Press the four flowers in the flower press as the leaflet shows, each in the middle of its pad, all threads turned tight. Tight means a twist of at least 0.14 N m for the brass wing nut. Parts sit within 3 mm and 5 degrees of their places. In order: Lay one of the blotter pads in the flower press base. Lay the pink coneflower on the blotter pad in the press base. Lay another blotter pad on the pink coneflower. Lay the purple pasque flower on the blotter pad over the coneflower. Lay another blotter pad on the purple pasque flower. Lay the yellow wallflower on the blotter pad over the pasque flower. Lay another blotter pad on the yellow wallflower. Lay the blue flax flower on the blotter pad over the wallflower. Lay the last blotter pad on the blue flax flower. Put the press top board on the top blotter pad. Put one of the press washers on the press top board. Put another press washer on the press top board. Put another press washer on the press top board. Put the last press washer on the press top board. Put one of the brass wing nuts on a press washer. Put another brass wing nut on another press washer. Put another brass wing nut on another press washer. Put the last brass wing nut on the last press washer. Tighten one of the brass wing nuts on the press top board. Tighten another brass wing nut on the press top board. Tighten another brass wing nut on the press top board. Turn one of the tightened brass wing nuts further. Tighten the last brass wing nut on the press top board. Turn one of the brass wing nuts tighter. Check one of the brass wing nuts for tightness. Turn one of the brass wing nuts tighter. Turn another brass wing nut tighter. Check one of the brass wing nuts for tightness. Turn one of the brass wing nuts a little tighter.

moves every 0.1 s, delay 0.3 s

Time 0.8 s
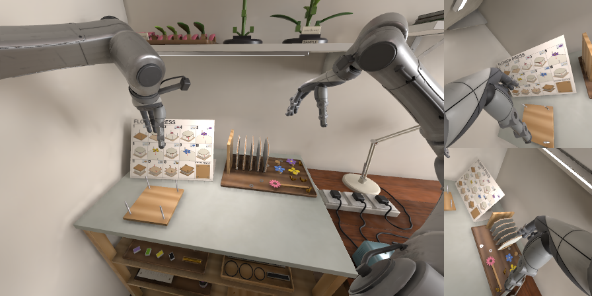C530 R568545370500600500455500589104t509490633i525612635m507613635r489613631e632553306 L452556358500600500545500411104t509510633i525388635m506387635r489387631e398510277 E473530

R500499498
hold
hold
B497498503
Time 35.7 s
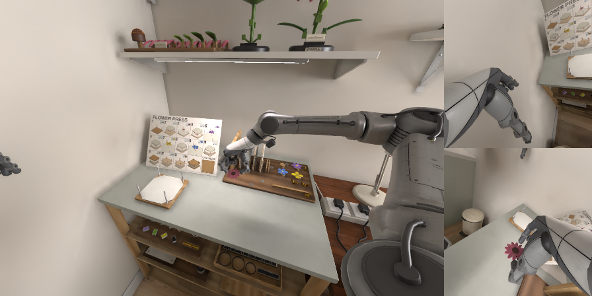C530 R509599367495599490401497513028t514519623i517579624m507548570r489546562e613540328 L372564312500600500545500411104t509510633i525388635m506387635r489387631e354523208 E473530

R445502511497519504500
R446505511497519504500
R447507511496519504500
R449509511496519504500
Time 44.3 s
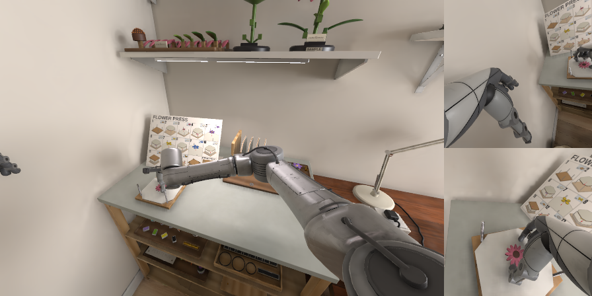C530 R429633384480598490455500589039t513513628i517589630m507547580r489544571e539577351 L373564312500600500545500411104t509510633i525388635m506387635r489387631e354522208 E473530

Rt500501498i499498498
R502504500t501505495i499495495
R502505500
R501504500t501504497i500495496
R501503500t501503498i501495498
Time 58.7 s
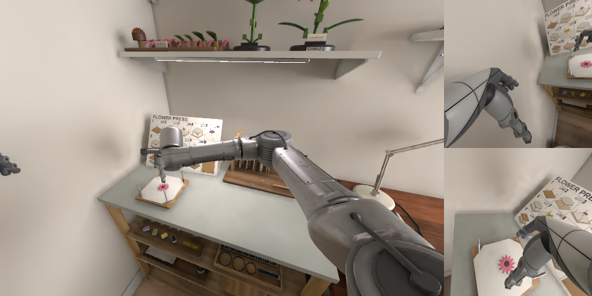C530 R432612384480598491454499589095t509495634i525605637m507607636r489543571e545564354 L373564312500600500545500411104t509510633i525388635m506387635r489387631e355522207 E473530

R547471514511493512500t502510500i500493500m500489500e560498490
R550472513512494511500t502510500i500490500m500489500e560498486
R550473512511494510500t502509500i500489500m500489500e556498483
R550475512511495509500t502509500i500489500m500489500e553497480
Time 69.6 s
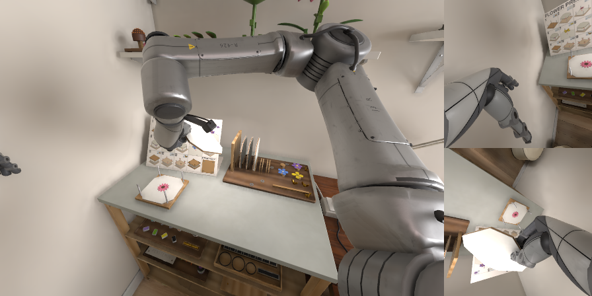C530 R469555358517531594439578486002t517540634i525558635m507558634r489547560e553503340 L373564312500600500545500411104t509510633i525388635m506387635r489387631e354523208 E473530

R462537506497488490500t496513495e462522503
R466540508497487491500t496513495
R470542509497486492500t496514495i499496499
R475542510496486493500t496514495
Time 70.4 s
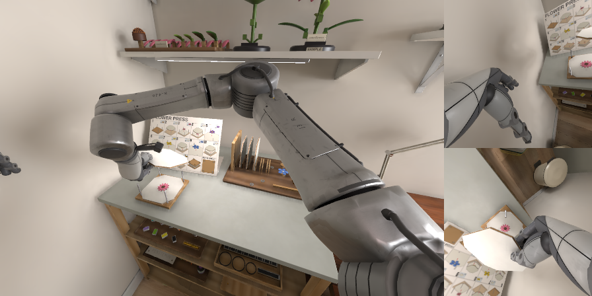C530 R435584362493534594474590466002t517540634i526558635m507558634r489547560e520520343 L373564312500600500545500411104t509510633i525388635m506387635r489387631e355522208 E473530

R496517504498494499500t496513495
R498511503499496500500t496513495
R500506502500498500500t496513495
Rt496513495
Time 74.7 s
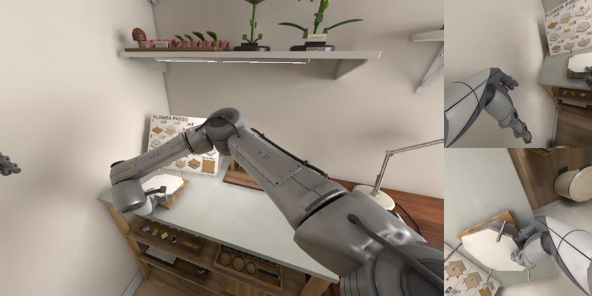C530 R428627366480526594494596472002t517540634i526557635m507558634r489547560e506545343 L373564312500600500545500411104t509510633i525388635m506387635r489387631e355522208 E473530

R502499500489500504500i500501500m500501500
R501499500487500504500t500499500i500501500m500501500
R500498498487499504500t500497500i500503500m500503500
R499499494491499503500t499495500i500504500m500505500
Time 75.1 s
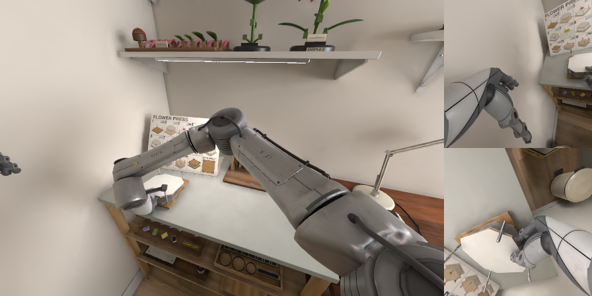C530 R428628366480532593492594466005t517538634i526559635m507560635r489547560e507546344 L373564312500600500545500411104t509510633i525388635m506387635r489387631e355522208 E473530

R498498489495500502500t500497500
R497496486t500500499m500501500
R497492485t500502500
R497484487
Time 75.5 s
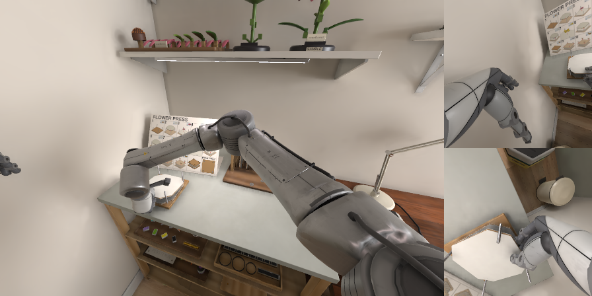C530 R427628364478545587488587452012t516535634i526562635m507564635r489547560e513548347 L373564312500600500545500411104t509510633i525388635m506387635r489387631e354522208 E473530

R498475489
R499466492t500499500i500502500m500502500r500498504e499480497
R500462494i500503500r500497507e501477497
R500468496t500499500r500497507
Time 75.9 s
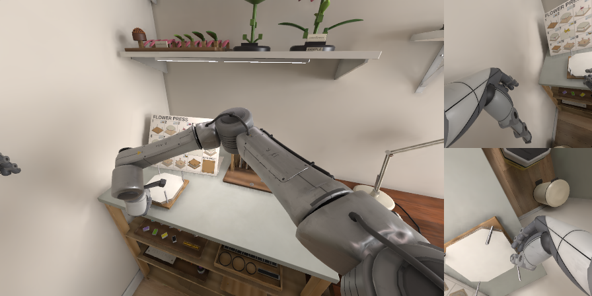C530 R425623359478545586487586451011t516536634i526563635m507564635r489547560e512546346 L373564312500600500545500411104t509510633i525388635m506387635r489387631e355522208 E473530

R501478497r500499506
R501489499r500500504
R501496499r500500503
R501499500
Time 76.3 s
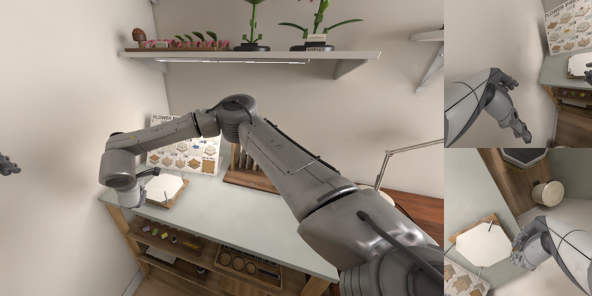C530 R425610357478546586487586451015t516535634i526566635m507566635r489543567e512537345 L373564312500600500545500411104t509510633i525388635m506387635r489387631e355522208 E473530

Rm500501500
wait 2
Rt500498501i500503501m499499500
Rt498489502i499514503m499493496
Rt496474503i497529503m498481475
Rt494463500i494537500m500480455
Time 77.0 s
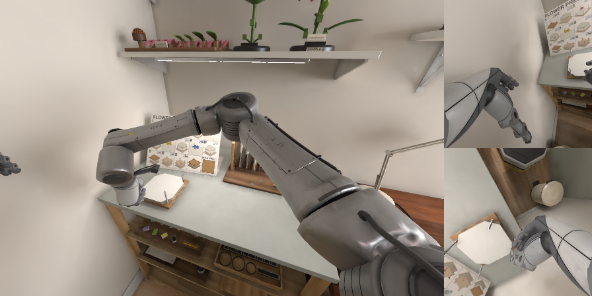C530 R424608356478545586487586451015t516535634i526566635m507567635r489543571e513535345 L373564312500600500545500411104t509510633i525388635m506387635r489387631e355522208 E473530

Rt495466497i495532496m500490456
Ri494518496m501499475
Ri496507498m501500491
Rm501500495
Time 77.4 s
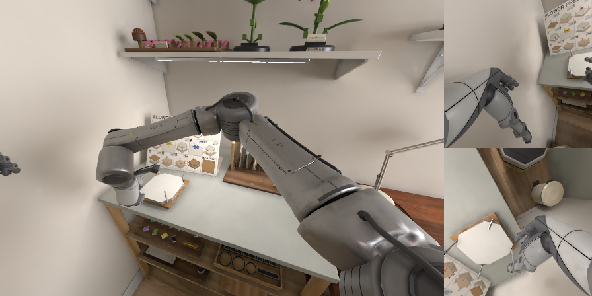C530 R424608356478545586487586451044t512511637i523594639m505548609r489543571e513535345 L373564312500600500545500411104t509510633i525388635m506387635r489387631e355522208 E473530

hold
R504497500500499500500t501505501i499497501
R510493500500498498500t501508501i499494501
R520488502499496495500t502511501i500491501
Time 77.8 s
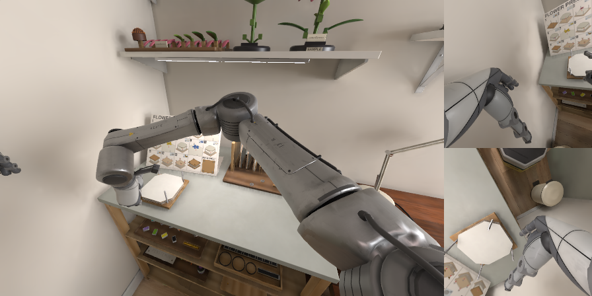C530 R424608356478545586487586451072t509490633i517612634m507546583r489543571e513535345 L373564312500600500545500411104t509510633i525388635m506387635r489387631e355522208 E473530

R532483505499494492500t502510500i500490500
R543480508499493489500t502509500i500490500
R552479509499492487500t502509497i500490497
R556481511499491487500t502508494i500491495
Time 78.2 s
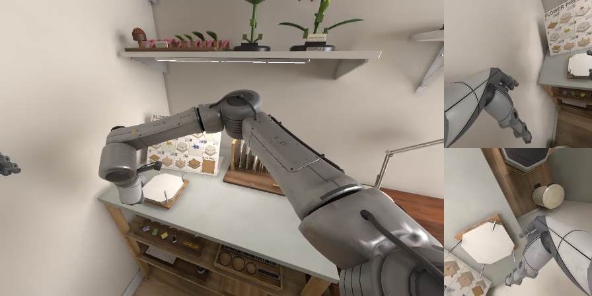C530 R428606357477547585492587451061t510498634i516605636m507547580r489543571e516534346 L373564312500600500545500411104t509510633i525388635m506387635r489387631e355522208 E473530

R557485512499490486500t500505500i500494500m500500499e543485503
R558489513498491486500t500500499i500500499m499500500e542487501
R558493514498491486500t500501498i500499498
R559496514498491486500t500505497i500495498m500500499
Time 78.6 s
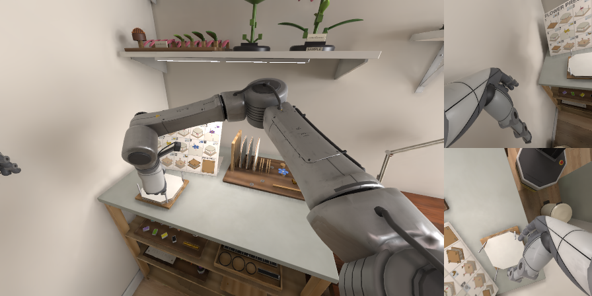C530 R448598360474552582512586450042t512511632i517591633m507547580r489543571e532527349 L373564312500600500545500411104t509510633i525388635m506387635r489387631e355522208 E473530

R560498515497491486500t500500498i500501499m500501500
R559500516497491486500t499500500i500499500
R558502516497491487500t500504500i500496499m500500499r500500499
R558504516496491487500t499500500i499500500m500499500r500500501
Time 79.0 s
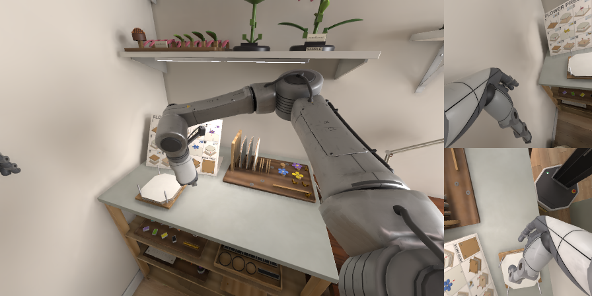C530 R471596366474559577536580451038t513513630i516588631m506547580r489543571e552522349 L373564312500600500545500411104t509510633i525388635m506387635r489387631e354522208 E473530

R558505517496491487500t500504500i500497500m500500499r500500499e538500491
R557506518496490487500t500507498i501493499m500500497r500500497e535501490
R557507518496490488500t500511498i501490498e533503489
R557509519495490488500t500508499m500500497r500500497e533504488
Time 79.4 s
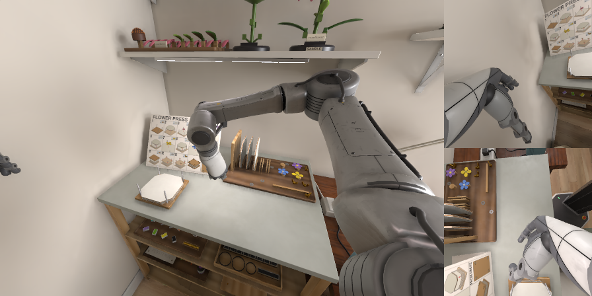C530 R495597372475567570556569454034t513516629i516586631m506547579r489543571e570522346 L373564312500600500545500411104t509510633i525388635m506387635r489387631e354522208 E473530

R555509519495490489500t498491500i499509500m500500503r500500503e530504488
R555510520495490489500t498489500i499511500e527505488
R554511520495490489500e525505488
R554511521495489489500e522506489
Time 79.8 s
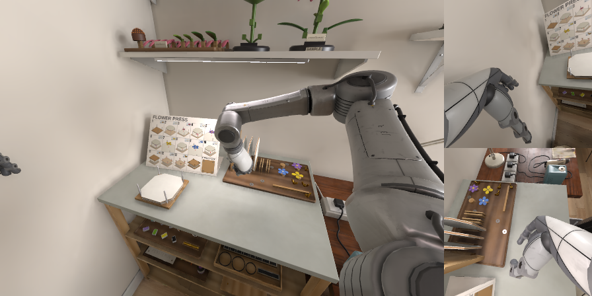C530 R519600380477576561574555460022t515524628i517578629m506547576r489543568e586523341 L372564312500600500545500411104t509510633i525388635m506387635r489387631e354523208 E473530

R553511522495489490500e520505489
R553512523495489490500
R552513523495489490500
R551513524496488491500
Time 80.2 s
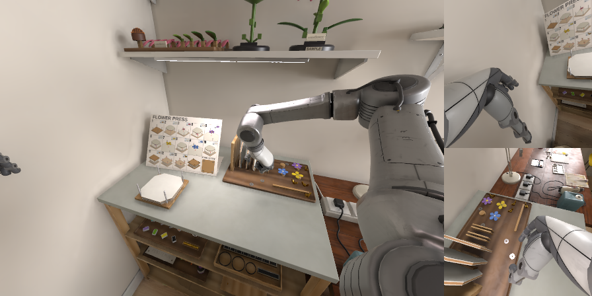C530 R541606388480584551587539469038t513513628i516589629m506547580r489543571e598525335 L372564312500600500545500411104t509510633i525388635m506387635r489387631e354522208 E473530

R550513525495488491500
R550513526495488491500
R549514528495487491500e502506501
R547514529496487492500e499506503
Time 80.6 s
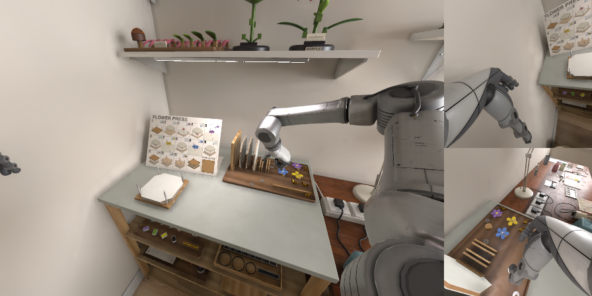C530 R564612398484590541595525482038t513513628i516589629m506547580r489543571e606527330 L372564312500600500545500411104t509510633i525388635m506387635r489387631e354522208 E473530

R546514530496488492500
R542513530496488493500
R537511528497489493500
R531509525498491494500
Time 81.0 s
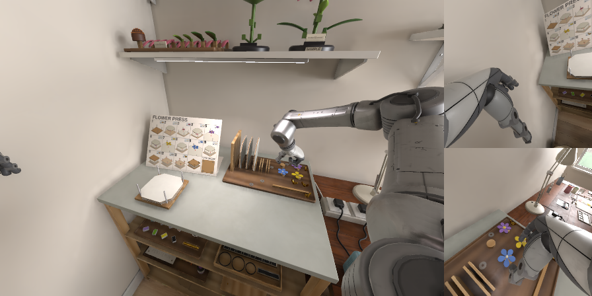C530 R584618409489595530599512499038t513513628i516589629m506547580r489543571e608530330 L372564312500600500545500411104t509510633i525388635m506387635r489387631e354523208 E473530

R523506520499493496500
R515504515500494497500
R509502509500496498500
R504500505
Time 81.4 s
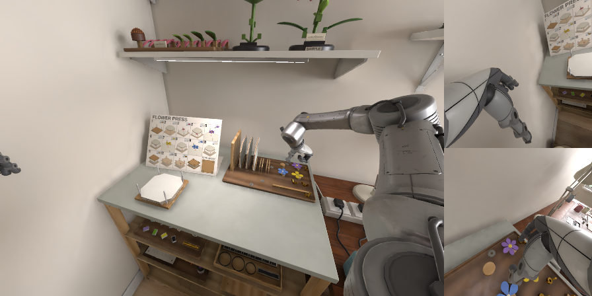C530 R601624421494597523599503514038t513513628i516589629m506547580r489543571e606535332 L372564312500600500545500411104t509510633i525388635m506387635r489387631e354522208 E473530

hold
hold
hold
hold
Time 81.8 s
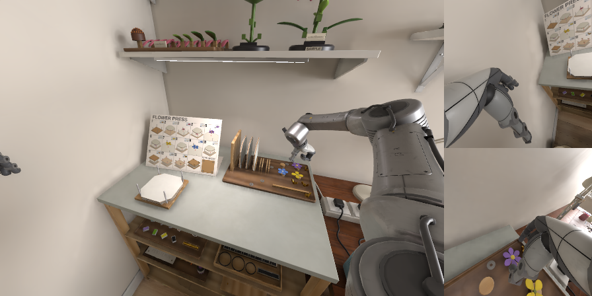C530 R606625426495598521598501520038t513513628i516589629m506547580r489543571e605538334 L372564312500600500545500411104t509510633i525388635m506387635r489387631e354522208 E473530

hold
hold
hold
R498498498
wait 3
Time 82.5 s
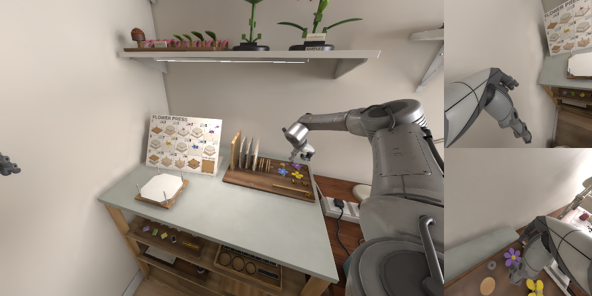C530 R606626426495598521598500520038t513513628i516589629m506547580r489543571e604538334 L372564312500600500545500411104t509510633i525388635m506387635r489387631e354522208 E473530

R500502498
R500506498500500499500
R500511498
R500514498
R500514497
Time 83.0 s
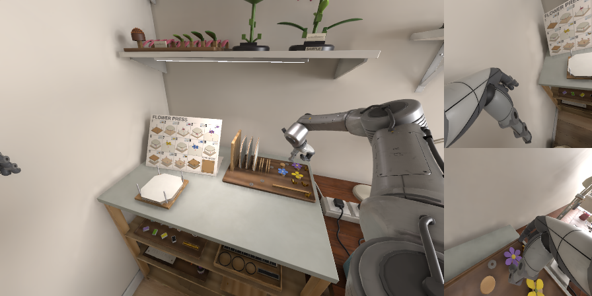C530 R606626426495598521598500520038t513513628i516589629m506547580r489543571e605538334 L372564312500600500545500411104t509510633i525388635m506387635r489387631e354522208 E473530

R500512497
R500509498
R500506499
hold
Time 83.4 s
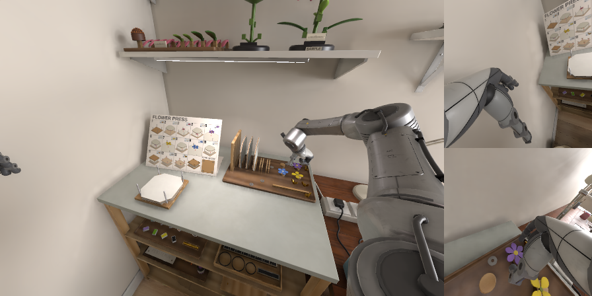C530 R606633425496598521598500520038t513513628i516589629m506547580r489543571e603540335 L372564312500600500545500411104t509510633i525388635m506387635r489387631e354522208 E473530

hold
hold
hold
hold
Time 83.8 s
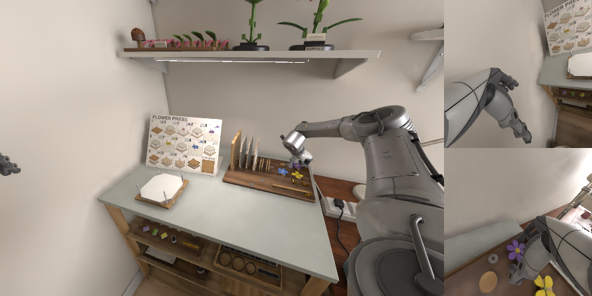C530 R606635425496598521598500520038t513513628i516589629m506547580r489543571e603542336 L372564312500600500545500411104t509510633i525388635m506387635r489387631e354522208 E473530

Rt501504496i500496496
Rt501505495i500495495
R500498499500499500500t501504495i500495495
Ri500499499
R501498499t499501503i500497501r500500499
Rt499503504i501495501m500500496r500500497
hold
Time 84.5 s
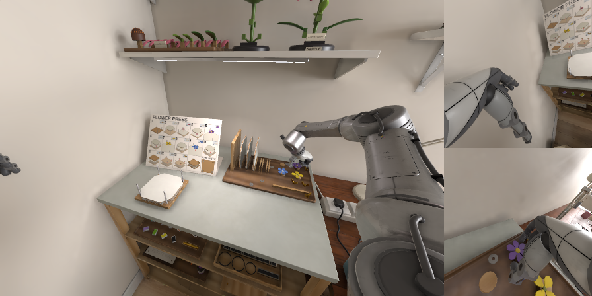C530 R606635425496598521598500520032t514517623i516584625m506547580r489543571e603542336 L372564312500600500545500411104t509510633i525388635m506387635r489387631e354522208 E473530

Rt500506499i501495498r500500497
R499498499t500506498m500500497r500500497
R499497499t500506498m500500497r500500497
R499494498t500505499m500500497r500500497
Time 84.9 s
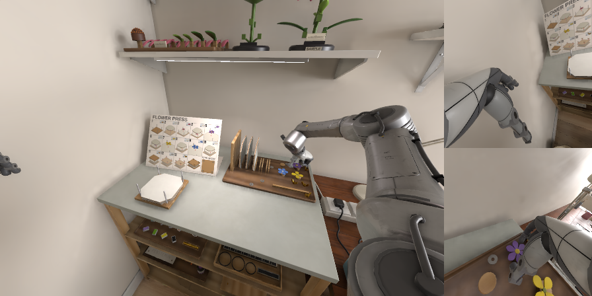C530 R606635425496598521598500521032t514516627i516583626m506547577r489544569e603542336 L372564312500600500545500411104t509510633i525388635m506387635r489387631e354522208 E473530

R500492498t500505499m500500497r500501497
R500488499
R500485499t500505500m500501497r500501498
R500483498
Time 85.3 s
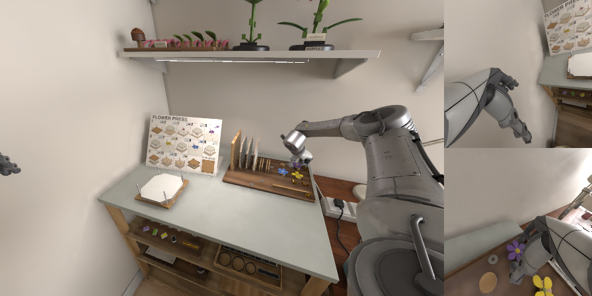C530 R606634425496598521598500521031t514517625i516583625m507547573r489544565e603542336 L372564312500600500545500411104t509510633i525388635m506387635r489387631e354522207 E473530

R500483498t500505500i500496500r500501499
R500486498
R500490499
hold
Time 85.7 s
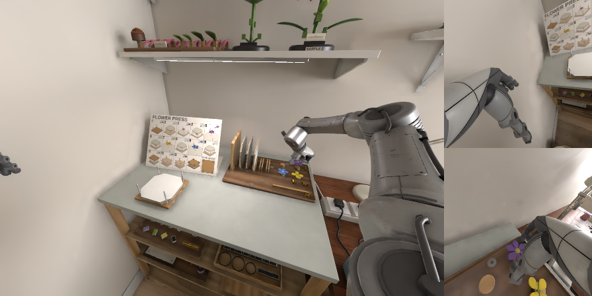C530 R606629425496598521598500521032t514517626i516583625m507548570r489545563e604539334 L372564312500600500545500411104t509510633i525388635m506387635r489387631e354522208 E473530

hold
hold
R495496495501499500500
R488494489501497500500e501491497
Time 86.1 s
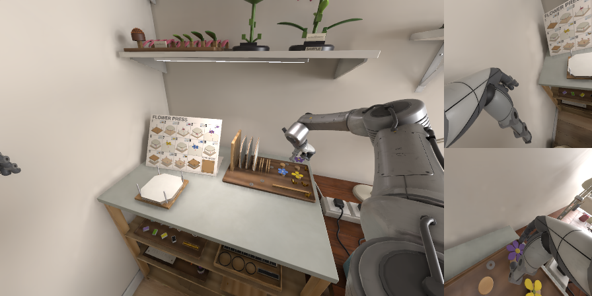C530 R606625425496598521598500521032t514517626i516583625m507548570r489545562e605537333 L372564312500600500545500411104t509510633i525388635m506387635r489387631e354522208 E473530

R479490481502494499500
R469486475502492499500
R462484470502490499500t500505498i501495498
R456484467503489499500
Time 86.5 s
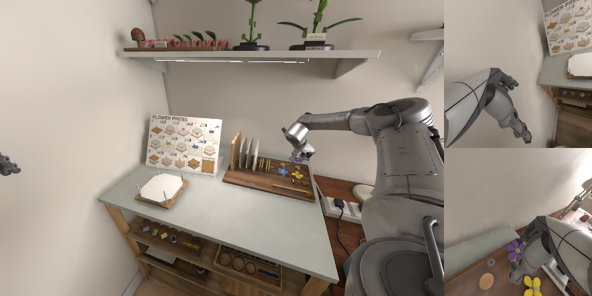C530 R604624423495597522597500523032t514518626i516583625m507548570r489545562e606536332 L372564312500600500545500411104t509510633i525388635m506387635r489387631e354522207 E473530

R453484467503489498500
R452484469502489498500
R450485471502490499500
R449486473502490499500e489492507
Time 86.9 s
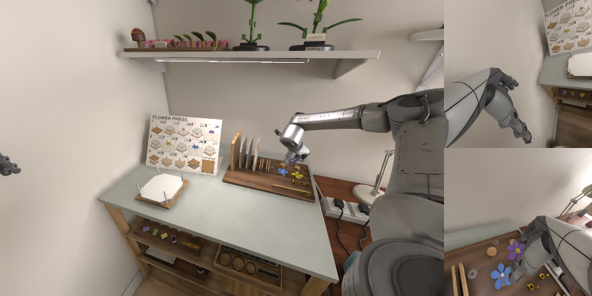C530 R589618412494597525593496536032t514518625i516583624m507548570r489545562e611530326 L372564312500600500545500411104t509510633i525388635m506387635r489387631e354523208 E473530

R448487475501490499500e483491511
R447488476501491499500
R446489477501492499500
R446489479501493499500
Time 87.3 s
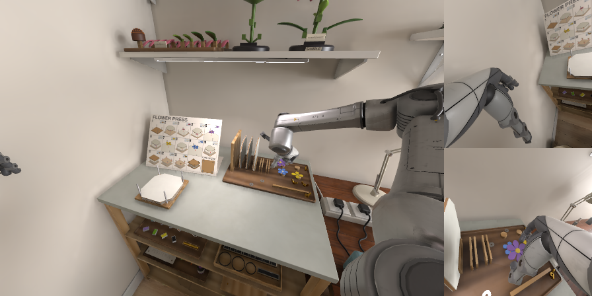C530 R569612400492596528587492549032t514518624i516583624m507548570r489545562e611527326 L372564312500600500545500411104t509510633i525388635m506387635r489387631e354523208 E473530

R446490481500493499500
R445491483500494499500e460494523
R444492484500494500500e455493522
R444494485499495500500
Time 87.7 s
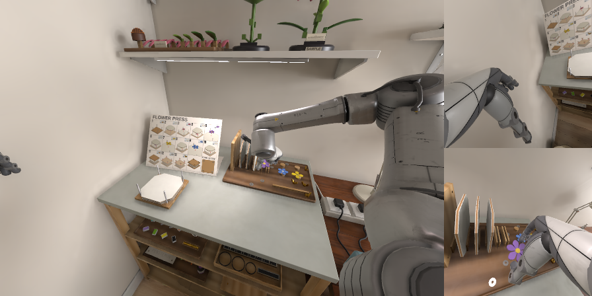C530 R546608391491595529580490559032t514518624i516583624m507548570r489545562e601523332 L372564312500600500545500411104t509510633i525388635m506387635r489387631e354522208 E473530

R444494487499496500500
R444495489499497500500
R444496490499497500500
R443497491499497500500
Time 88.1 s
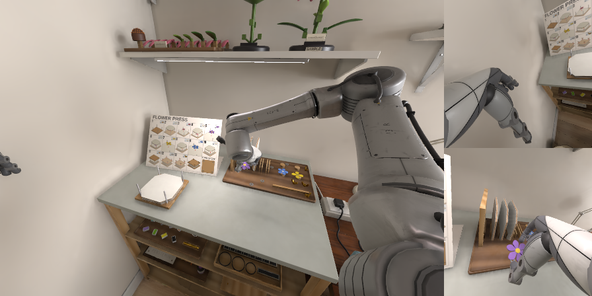C530 R523605385489595528575489565032t514518624i516583624m507548570r489545562e584521341 L372564312500600500545500411104t509510633i525388635m506387635r489387631e354523208 E473530

R443498493498498501500e445503509
R443500494498499501500
R444501496498500501500
R444502497498500501500
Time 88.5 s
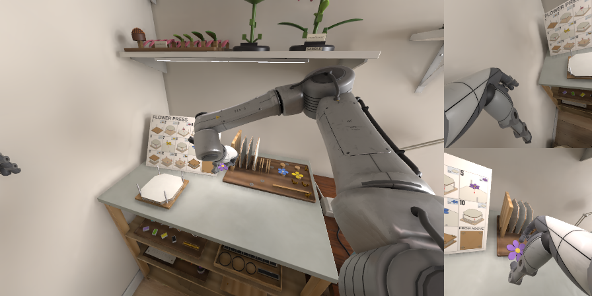C530 R499603381489596527572489569032t514518624i516583624m507548570r489545562e563521347 L373564312500600500545500411104t509510633i525388635m506387635r489387631e354522208 E473530

R444504499498500501500
R445506501498500502500
R445507503497501502500
R447508505497501502500
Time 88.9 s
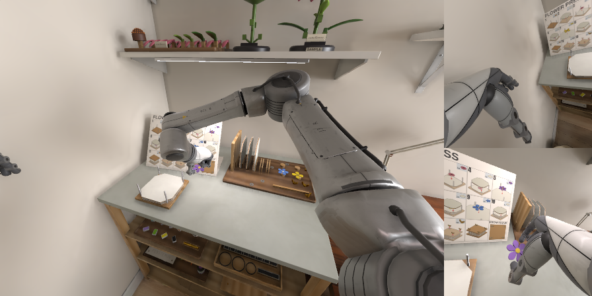C530 R474604379489597523572492569032t514518624i516583624m507548570r489545562e540524349 L373564312500600500545500411104t509510633i525388635m506387635r489387631e354522208 E473530

R451510506498501502500
R457511507498501502500
R466511507499501502500
R474508506500501502500
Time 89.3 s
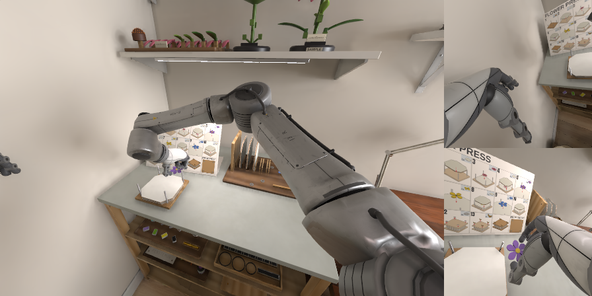C530 R450607380488598519573496568032t514518624i516583624m507548570r489545562e518531346 L373564312500600500545500411104t509510633i525388635m506387635r489387631e355522208 E473530

R484505504
R492503503500500501500
hold
hold
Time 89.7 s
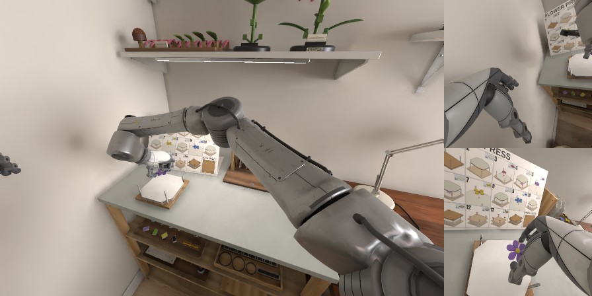C530 R434612382487598516575499567032t514518624i516583624m507548570r489545562e503539341 L373564312500600500545500411104t509510633i525388635m506387635r489387631e355522208 E473530

hold
hold
hold
hold
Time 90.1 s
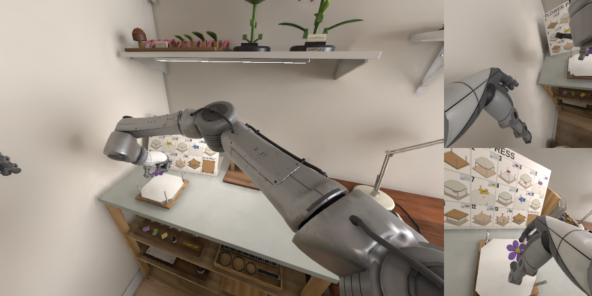C530 R432613383486598516575500566032t514518624i516583624m507548570r489545562e501540340 L373564312500600500545500411104t509510633i525388635m506387635r489387631e355522208 E473530

hold
R503499500
hold
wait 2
R502503499
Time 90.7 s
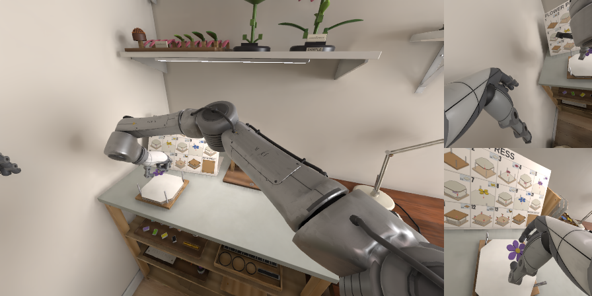C530 R432613383486598516575500567032t514518624i516583624m507548570r489545562e501540340 L373564312500600500545500411104t509510633i525388635m506387635r489387631e355522208 E473530

R502508499
R502515499
R502520499
R502525499
R502527499
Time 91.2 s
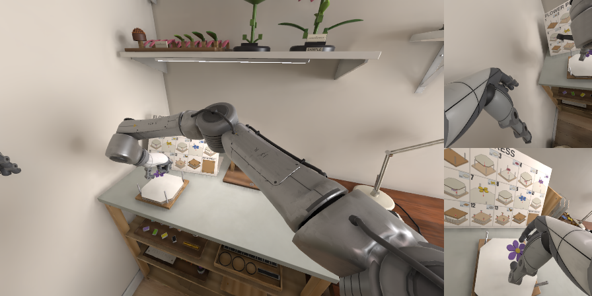C530 R432616383486598516575500567032t514518624i516583624m507548570r489545562e501541340 L373564312500600500545500411104t509510633i525388635m506387635r489387631e355522208 E473530

R502523499
R502517499
R502510499
R502506499
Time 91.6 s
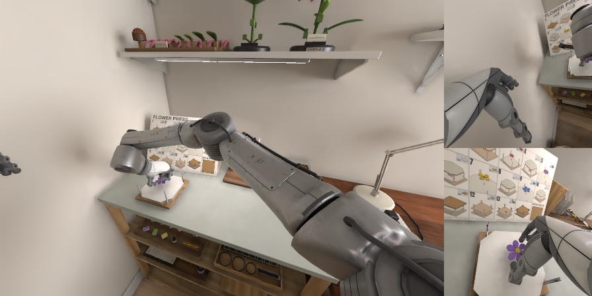C530 R432627383486598516575500567032t514518624i516583624m507548570r489545562e500547340 L373564312500600500545500411104t509510633i525388635m506387635r489387631e355522208 E473530

hold
R501500499
hold
hold
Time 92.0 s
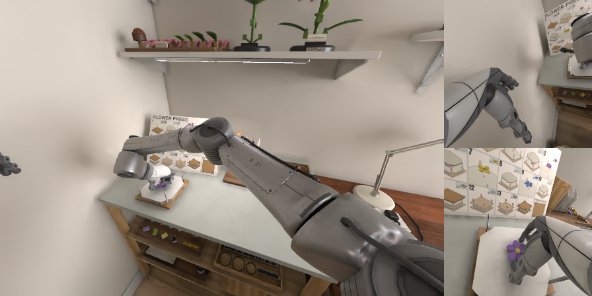C530 R433631383486598516575500567032t514518624i516583624m507548570r489545562e499551340 L373564312500600500545500411104t509510633i525388635m506387635r489387631e355522208 E473530

hold
R501499499
hold
hold
R501499499
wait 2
R501498499t500504500i500497500
R501497499t500501500i500499500
R502496499t500500501i500500501
